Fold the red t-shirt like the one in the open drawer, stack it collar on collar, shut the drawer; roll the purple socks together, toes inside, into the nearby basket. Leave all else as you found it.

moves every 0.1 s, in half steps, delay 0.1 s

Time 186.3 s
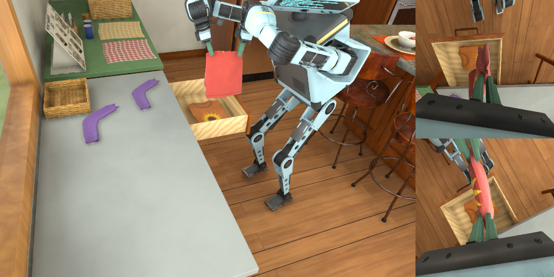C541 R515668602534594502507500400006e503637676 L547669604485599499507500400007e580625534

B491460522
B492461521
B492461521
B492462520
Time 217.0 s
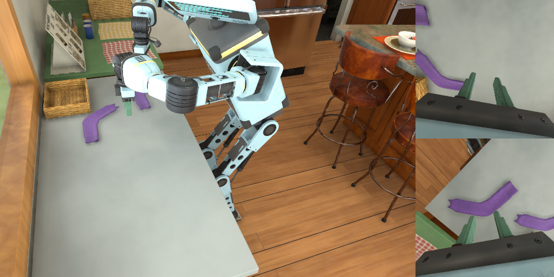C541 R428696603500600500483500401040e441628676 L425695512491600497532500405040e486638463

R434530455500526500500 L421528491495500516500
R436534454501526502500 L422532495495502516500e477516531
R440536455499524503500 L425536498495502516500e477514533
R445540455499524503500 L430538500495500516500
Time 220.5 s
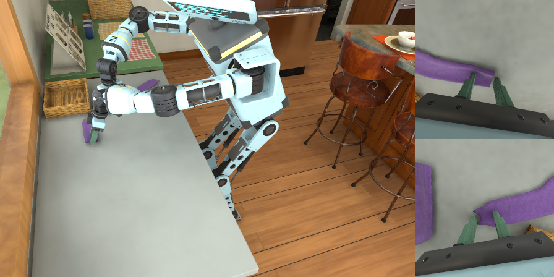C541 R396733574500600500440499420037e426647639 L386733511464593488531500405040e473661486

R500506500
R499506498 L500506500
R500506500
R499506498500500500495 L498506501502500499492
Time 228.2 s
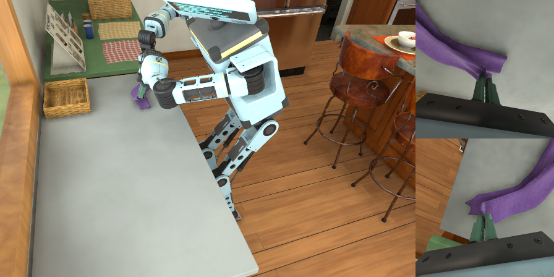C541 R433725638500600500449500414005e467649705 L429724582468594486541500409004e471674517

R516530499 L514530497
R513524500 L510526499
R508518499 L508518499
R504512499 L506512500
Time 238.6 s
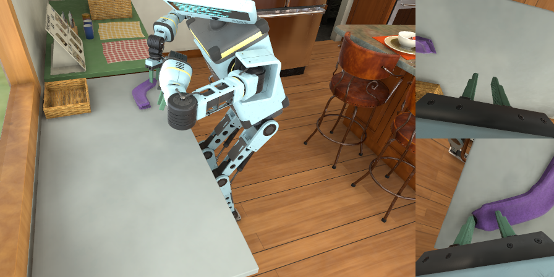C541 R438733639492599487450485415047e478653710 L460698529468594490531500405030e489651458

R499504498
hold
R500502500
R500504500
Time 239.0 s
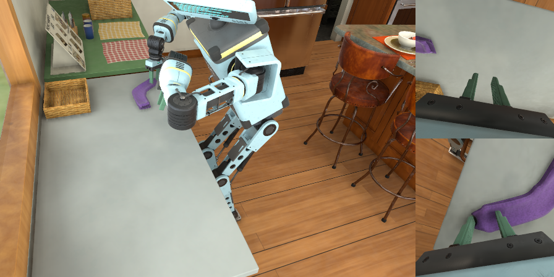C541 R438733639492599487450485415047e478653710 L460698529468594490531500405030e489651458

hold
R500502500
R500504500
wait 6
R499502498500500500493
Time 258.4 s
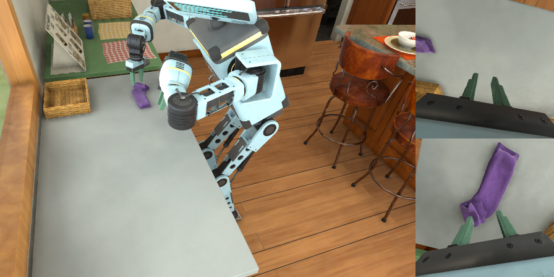C541 R420719612494599490449489414056e447647689 L460698529468594490531500405030e489651458

R513500521494500502500
R512502517496500501500
R508504512496500501500
R504502507
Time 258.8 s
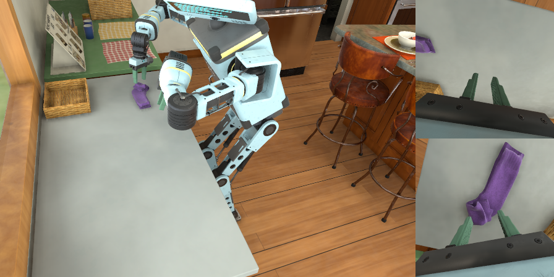C541 R423720616492599487450485415056e453648694 L461698529468594490531500405030e489651458

hold
R500500500
hold
R501502502
R502506506499500503500
R506512511
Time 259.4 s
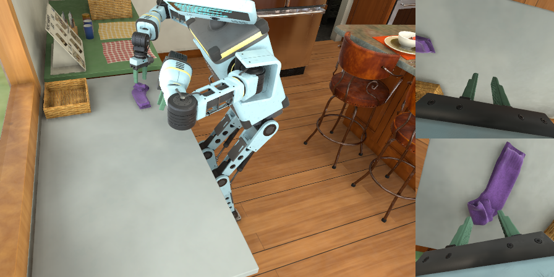C541 R423720616492599486450484415056e454649695 L460698529468594490531500405030e489651458

R507518515496500501500
R508524516496500501500
R504526511497500503500
R502528506
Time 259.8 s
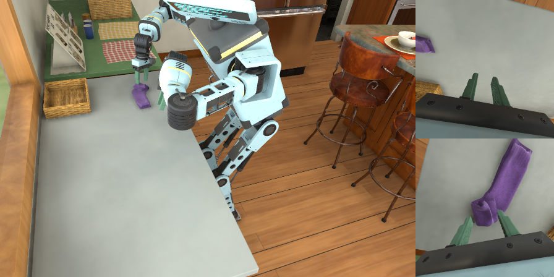C541 R424724619491598484450481415056e457651698 L460698529468594490531500405030e489651458

R501530502498500501500
R498532501498500501500
R498528501
R500520500
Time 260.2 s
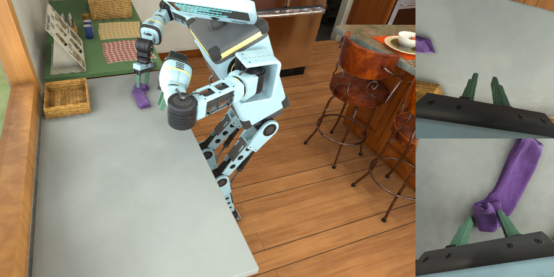C541 R424731620490598483450480416056e457653698 L460698529468594490531500405030e489651458

R500510500498500501500
hold
hold
R499504496500502500494
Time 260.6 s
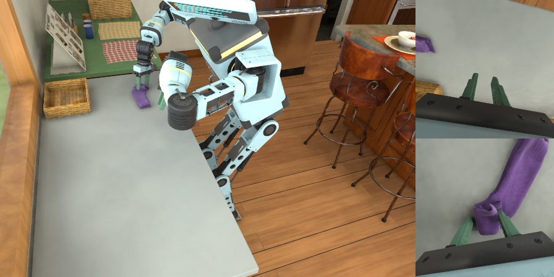C541 R424733620489598482450479416056e457653698 L461698529468594490531500405030e489651458

R496504495499502503488
R496504493497500503500
R496504493494500502495
R496504493
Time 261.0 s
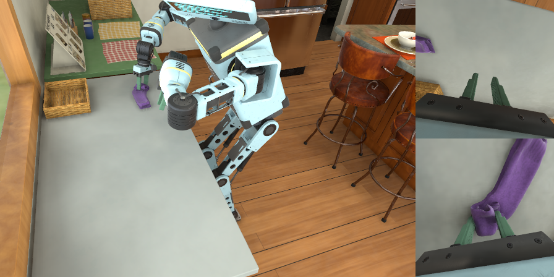C541 R424733619488597481450477416039e457653698 L461698529468594490531500405030e489651458

R497502497500500500500
R497502497509500495500e480492484
R497500499520500489497
R497498499525500485500
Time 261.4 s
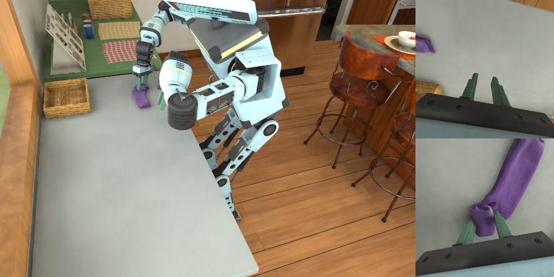C541 R423733618490598484450482416036e452652694 L461698529467594490531500405030e489651458

R497498499526500485500
R499496498528500484500
R500494500530500481497
R497494499528500482500
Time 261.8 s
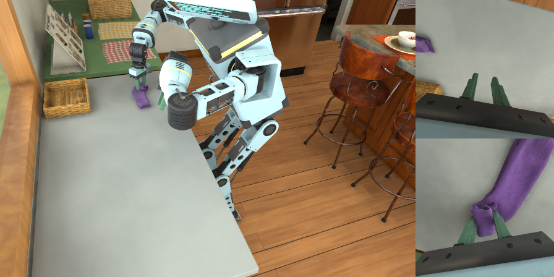C541 R423732618502600504449505414033e443651684 L461698529468594490531500405030e489651458

R497494499528500484500
R498494501528500484500
R500494500528500482497e467494439
R499496498526500485500
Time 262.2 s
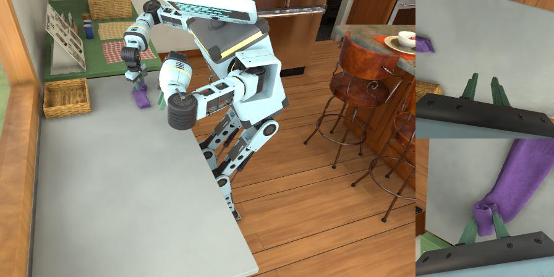C541 R423730617515596525451529418030e435650671 L461698529468594490531500405030e489651458

R496496495525500485497
R499498496521500487500
R497498497516500490500
R497500499509500495500
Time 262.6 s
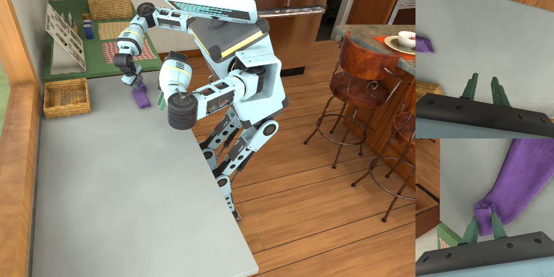C541 R422730616525588541455547425027e431650661 L460698529468594490531500405030e489651458

R500500500
hold
hold
R499500498499498503494 L499500496
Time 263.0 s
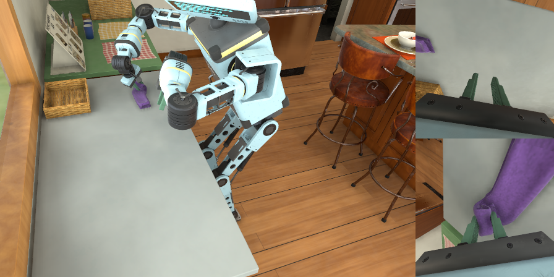C541 R422730616526587543455550426027e430650660 L460698529468594490531500405030e489650458

R497502497497498503490 L499500490
R496504495497500503493 L499502485
R497504492496500501491 L501502483
R497504492496500501493 L499502479
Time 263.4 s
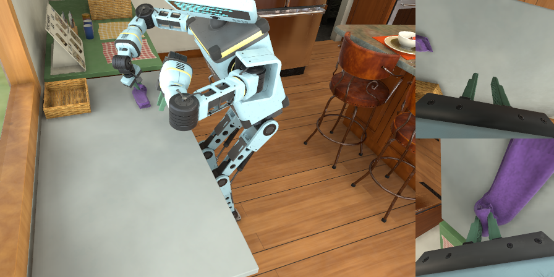C541 R421730616524588541455548425009e431650660 L460698526468594490531500405030e491651456

R496504495497500503500 L500502475499500498500
L499504471
R499502498498500501500 L497504467501500497500
L499504465
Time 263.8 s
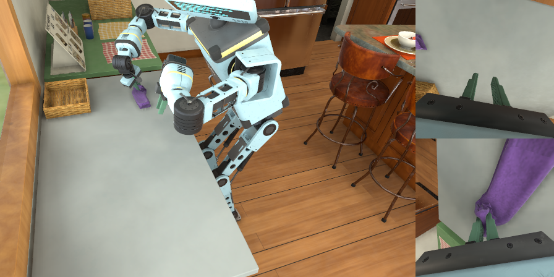C541 R421731615523589540454546424008e431651661 L460698520469594490531500405030e497651451

R500500500 L499502465
R500496500502496499500 L499502466
R499492498503494497500 L499504466499500498500
R499486496507490496500 L499504465501500497500
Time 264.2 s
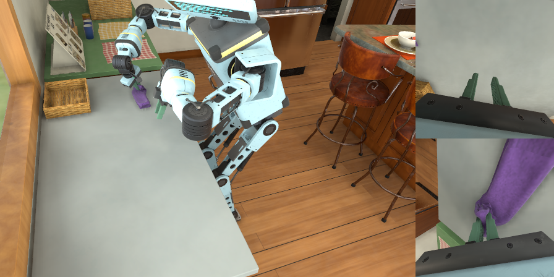C541 R421730615522589540456546423008e430650660 L460699513469595490531500405030e504652445

R499482496509486497500 L499504465501500497500
R498482494509482497500 L499504465
R498486494511476494500 L499502466
R500488494511474494500 L499502466499500498500
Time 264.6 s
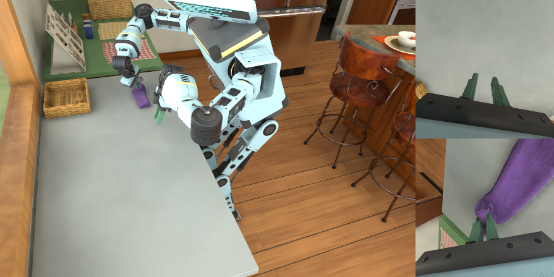C541 R421726613520585549467552422008e429649655 L460700505471595491531500405030e511652441

R499488492511472496500e491490467 L499504465
R499490492512470498500e492486465 L499504465501500497500e530494483
R501494491512470498500 L499504465
R501496491510470499500 L497502465
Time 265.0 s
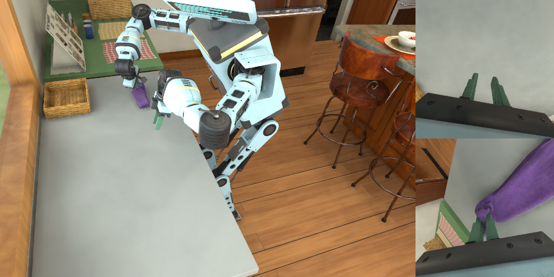C541 R421724612510580559486560421008e427647647 L459701497472596491531500405030e518652437

R503500490510470499500 L499504466499500498500
R502500489510470499500 L499502466
R502502489510470499500 L499504466501500497500
R504504488509470501500 L499504465
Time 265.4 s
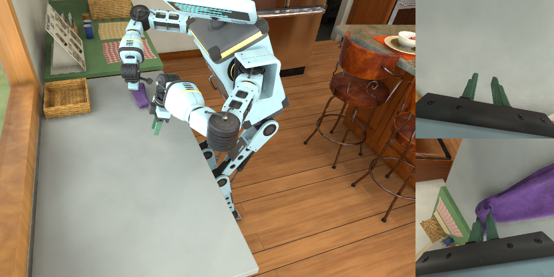C541 R421724609496575566504566425007e426647641 L459701489473596491531500405030e524652435

R504504488509472501500 L499502465
R504506486509474501500 L498502469
R506508485509476501500 L499502473499500498500
R508510487507478502500 L499502477
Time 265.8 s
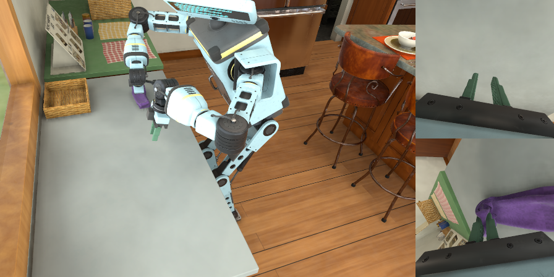C541 R422725607481570569518571432007e426647634 L459702482474596492531500405030e529653433

R508512487505482502500 L500502481
R507512489504488501500 L500502487
R504508492503492501500 L499502490
R501504496
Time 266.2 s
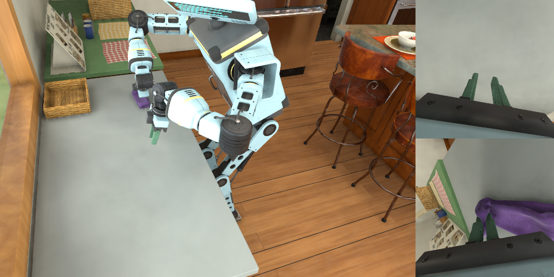C541 R424728604472567569525574438007e426649630 L459702478475596492531500405030e531653433

hold
hold
hold
R499496504500500500509
R498494505499500498514
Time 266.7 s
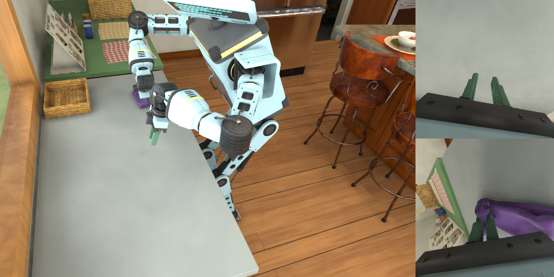C541 R424728604471567568525574438010e426649630 L459702478475596491531500405030e531653433

R500492500495500498500
R504494492490500495500
R505496490480500490500
R504498488473500488500
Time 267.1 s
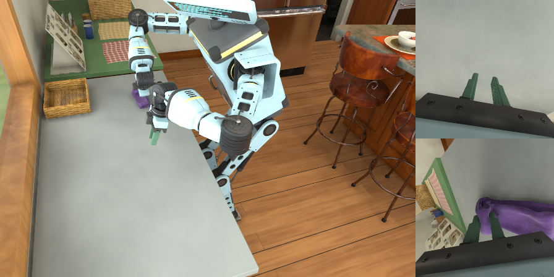C541 R424726603474574562529568432021e426647635 L459702478475596491531500405030e531653433

R506500487471500489500
R506502487470500487504
R507504485470500485500
R509504482468502486506
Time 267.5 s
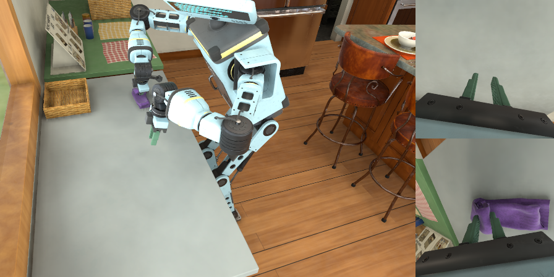C541 R426727600482588544535548419025e427646646 L458702478475596491531500405030e531653433

R509506482466502486500e511500551
R507506483466500486504
R507506483466500486500
R508508487468500486500
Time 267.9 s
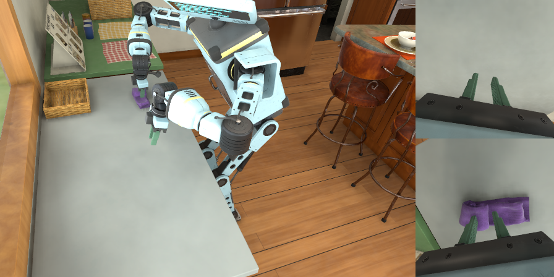C541 R427728596492598520538521410033e430647658 L459702478475596491531500405030e531653433

R505508490468500488500
R504508492471500489500
R502506493478500491500
R502504495487500494500
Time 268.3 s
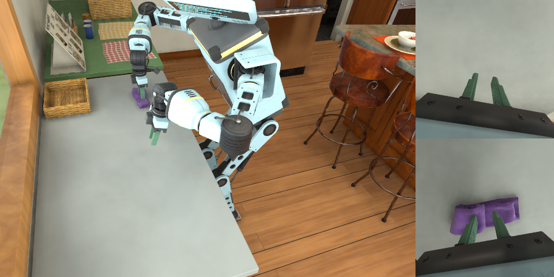C541 R428729594501600499539499408033e434650668 L459702478475596491531500405030e531653433

R501494496
R501484497498500501504
R499474498497500499500
R500468500497500497508
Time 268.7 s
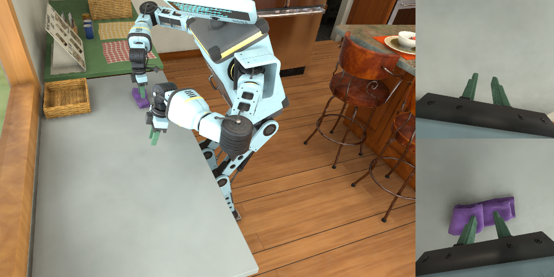C541 R428726593502600496539496408037e434649670 L459702478475596491531500405030e531653433

R499468504495500498500
R495468510493500498506
R492474520490500497500
R491484524490500495505
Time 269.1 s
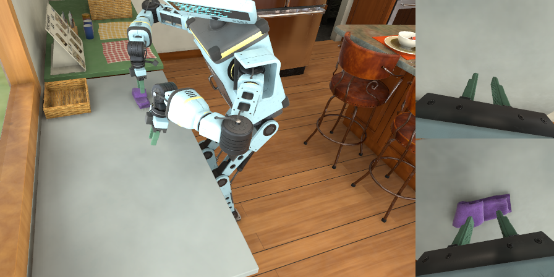C541 R427719596504599491539490408051e438647676 L458702478475596491531500405030e531653433

R490492527492500494500
R489498529492500496503
R487502530493500498500e524498532
R488502532495500498500
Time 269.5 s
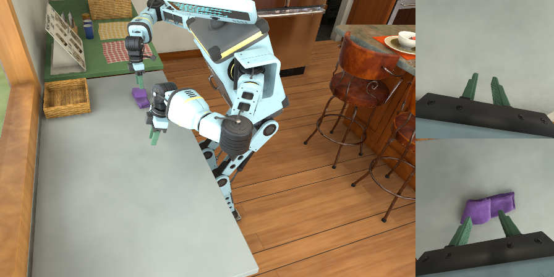C541 R425718602507599484538483409059e443648683 L459702478475596491531500405030e531652433

R488502527
R493504522497500499500
R495500510
hold
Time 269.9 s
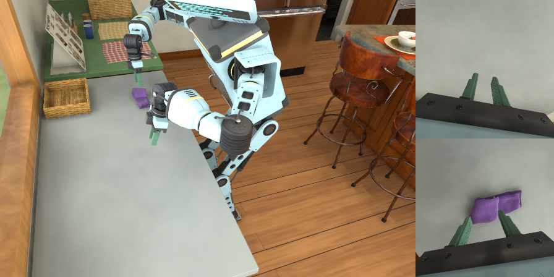C541 R423719607508598482538481410059e446648687 L459702478475596491531500405030e531652433

R500500500
hold
R500502500500500500510
R498508501
R495514504
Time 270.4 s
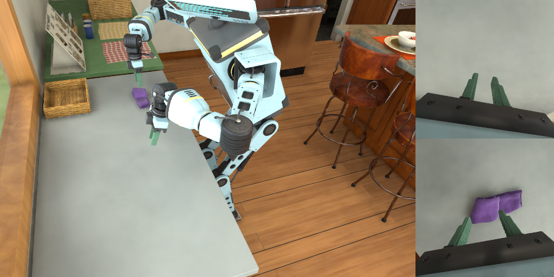C541 R423719607508598482538481410069e446648687 L459702478475596491531500405030e531652433

R493522504500502500500
R494528502
R498530501
R500530500
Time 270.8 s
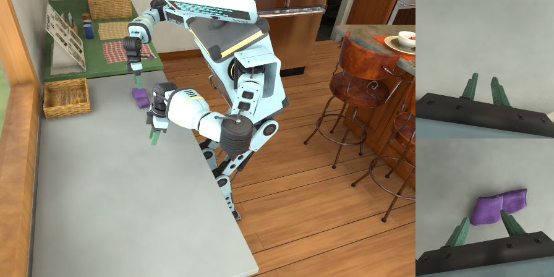C541 R422724607508598482537481409069e445650687 L458702478475596491531500405030e531652433

R500530500
R501530502
R500526500
R502518499498500501493
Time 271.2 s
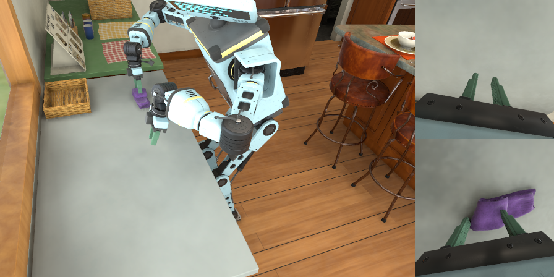C541 R422731607508598482537481409069e445653686 L458702478475596491531500405030e531652433

R501508496497500499500
R502504495497500499490
R502502493496500499500
R502500495495500498493
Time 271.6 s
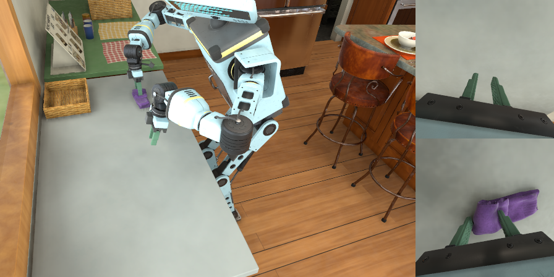C541 R422733606508598481537479410057e445654686 L458702478475596491531500405030e531652433

R504500492495500498500
R502500493
R502498495510500503500
R501496497522500507496e476484472
